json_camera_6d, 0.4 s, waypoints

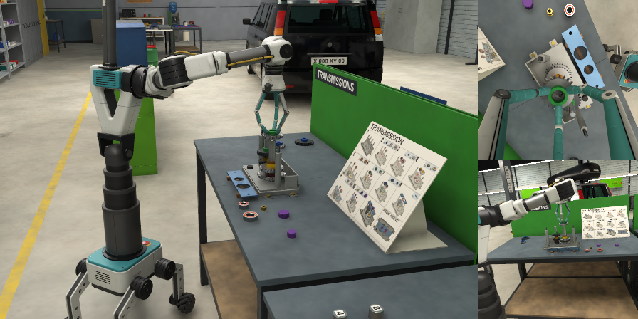R 121 -105 1740, 0 95 32, -67 -23 70, 30, tips 0 -22 198, 18 11 198, -19 11 198. Base. Camera 665, 0 -95 -32
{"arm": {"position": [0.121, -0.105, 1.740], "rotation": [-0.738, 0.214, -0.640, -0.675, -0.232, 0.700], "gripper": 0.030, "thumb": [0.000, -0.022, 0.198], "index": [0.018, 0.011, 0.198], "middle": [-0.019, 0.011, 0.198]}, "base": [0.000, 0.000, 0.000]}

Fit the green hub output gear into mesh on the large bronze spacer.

{"arm": {"position": [0.121, -0.053, 1.758], "rotation": [-0.738, 0.215, -0.639, -0.674, -0.234, 0.700], "gripper": 0.016, "thumb": [0.000, 0.003, 0.189], "index": [-0.015, -0.008, 0.183], "middle": [0.015, -0.008, 0.183]}, "base": [0.000, -0.001, 0.000]}
